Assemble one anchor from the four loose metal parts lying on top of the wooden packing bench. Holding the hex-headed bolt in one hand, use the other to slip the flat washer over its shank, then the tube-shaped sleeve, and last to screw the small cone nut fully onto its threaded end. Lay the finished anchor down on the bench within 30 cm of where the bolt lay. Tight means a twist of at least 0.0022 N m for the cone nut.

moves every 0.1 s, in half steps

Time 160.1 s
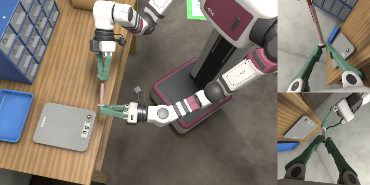C568 R473690339494564424540432439010e511700405 L471708318401500510507577564011e579713337

R502500500493574412500
R500500500491576412500
R500500500491576412500
R500500500493574412500
R500500500493572414500
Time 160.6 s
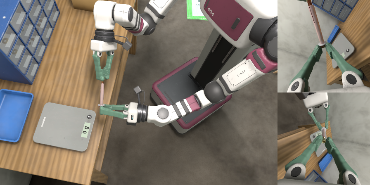C568 R473690339493564424436439454010e511700405 L471708318401500510506576564011e579713337

R500500500493564424500
R500500500495552440500
R502500500498532464500
R502498500498514484510
R500500500498504494500
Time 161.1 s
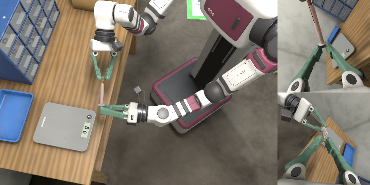C568 R474690339493564424406469483010e512700405 L471708318401500510506576564011e579713337

R500500500
hold
hold
hold
R500500500502494506500
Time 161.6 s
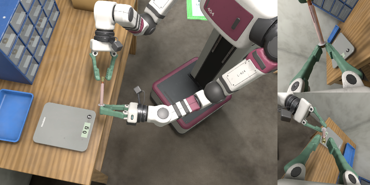C568 R474690339493564424407469482020e512700405 L471708318401500510506577564011e579713337

R500500500504468536500
R500498500505442570500
R500498500507430584500
R502500500507428586500
R502500500507426586500
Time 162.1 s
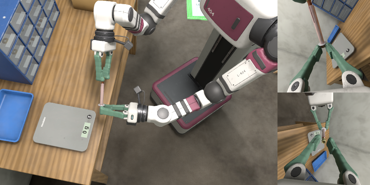C568 R474690339493564423469426441020e512700405 L471708318401500510506576564011e579713337

R500500500509426586500
R498500500509428588500
R500500500507428586500
R502500502507426586500
R500500502507426586500
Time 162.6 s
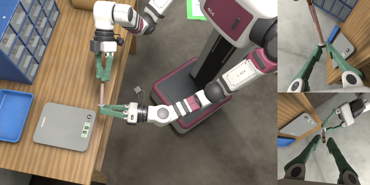C568 R474690339494564424570449451020e511700405 L471708318401500510506576564011e579713337

R500498500507426586500
R500498500507428588500
R500500500509428588500
R502500500509428586500
R502500500507426586500
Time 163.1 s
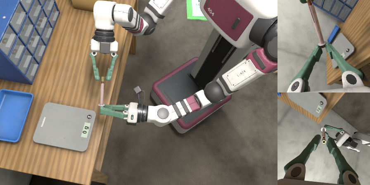C568 R474690339493565424595527514020e511700405 L471708318401500510506576564011e579713337

R500500500507426586500
R500500500507428586500
R500500500507428586500
R500500500509426586500
R500498502509426586500
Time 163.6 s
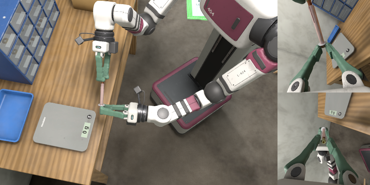C568 R473690339494565424518575563020e511700405 L471708318401500510506577564011e579713337

R502498502507426588500
R502500500505428588500
R500500500507428586500
R500500500507432580488
R500500500505458550500
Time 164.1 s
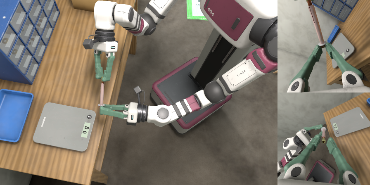C568 R474690339493564424426548547020e512700405 L471708318401500510506577564011e579713337

R500500500502486516500
hold
R500498500500500500500
hold
hold
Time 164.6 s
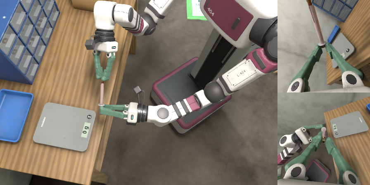C568 R473690339493565424423545546010e512700405 L471708318400500510506576564011e579713337

hold
R502500500500500500497
hold
hold
hold
R500500502496532462500
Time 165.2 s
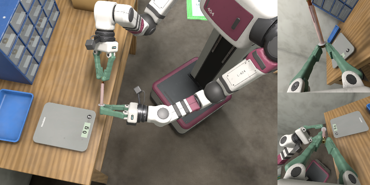C568 R474690339493565424423545546010e512700405 L471708318401500510506576564011e579713337

R500500500493564424500
R500500500491574412500
R500500500491574412500
R500500500493574412500
R500498500493576412500
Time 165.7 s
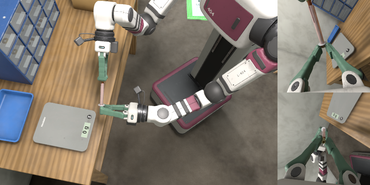C568 R473690339493564424516576563010e512700405 L471708318400500510507576564011e579713337

R500498500493576412500
R502500500491574412500
R500500500491574412500
R500500500493576412500
R500500500493576412500
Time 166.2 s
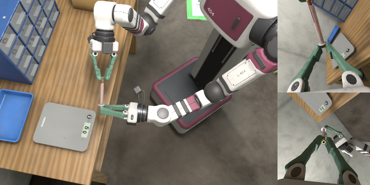C568 R473690339493565424596526513010e512700405 L471708318400500510506576564011e579713337

R502500500493574412500
R500500500491574412500
R500500500491576412500
R500500502493576412500
R500498500493574412500
